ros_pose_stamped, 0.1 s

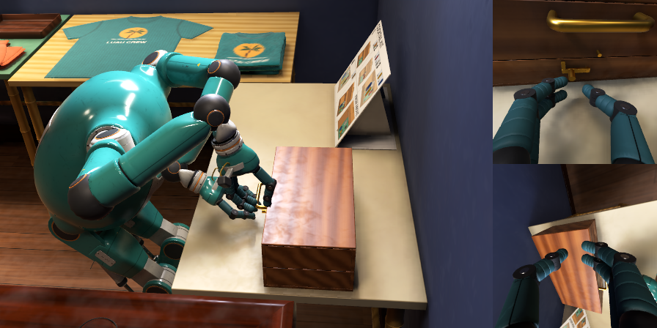R 492 -437 1054, 34 1 -94, -93 16 -34, 20, tips 0 -19 145, 12 18 146, -12 18 147. L 439 -217 847, 88 -11 -47, -12 -99 -1, 22, tips 0 20 146, 12 -19 147, -12 -19 147. Base. Camera 640 -1384 1825, -14 81 -57, 99 13 -6
right_pose: {position: {x: 0.4924, y: -0.4368, z: 1.0544}, orientation: {x: -0.637, y: 0.751, z: -0.110, w: 0.134}}
right_gripper: {position: 0.0199}
right_thumb: {thumb_x: 0.0000, thumb_y: -0.0192, thumb_z: 0.1455}
right_index: {index_x: 0.0115, index_y: 0.0180, index_z: 0.1464}
right_middle: {middle_x: -0.0115, middle_y: 0.0176, middle_z: 0.1470}
left_pose: {position: {x: 0.4392, y: -0.2166, z: 0.8469}, orientation: {x: 0.854, y: -0.054, z: 0.516, w: 0.029}}
left_gripper: {position: 0.0219}
left_thumb: {thumb_x: 0.0000, thumb_y: 0.0199, thumb_z: 0.1457}
left_index: {index_x: 0.0115, index_y: -0.0188, index_z: 0.1471}
left_middle: {middle_x: -0.0115, middle_y: -0.0193, middle_z: 0.1469}
base: {forward: 0.0000, left: 0.0000, turn_left: 0.000}

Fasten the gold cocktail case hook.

right_pose: {position: {x: 0.4925, y: -0.4365, z: 1.0546}, orientation: {x: -0.637, y: 0.751, z: -0.111, w: 0.134}}
right_gripper: {position: 0.0203}
right_thumb: {thumb_x: 0.0000, thumb_y: -0.0199, thumb_z: 0.1452}
right_index: {index_x: 0.0115, index_y: 0.0176, index_z: 0.1464}
right_middle: {middle_x: -0.0115, middle_y: 0.0177, middle_z: 0.1470}
left_pose: {position: {x: 0.4458, y: -0.2168, z: 0.8459}, orientation: {x: 0.854, y: -0.054, z: 0.516, w: 0.029}}
left_thumb: {thumb_x: 0.0000, thumb_y: 0.0194, thumb_z: 0.1450}
left_index: {index_x: 0.0115, index_y: -0.0182, index_z: 0.1473}
left_middle: {middle_x: -0.0115, middle_y: -0.0189, middle_z: 0.1469}
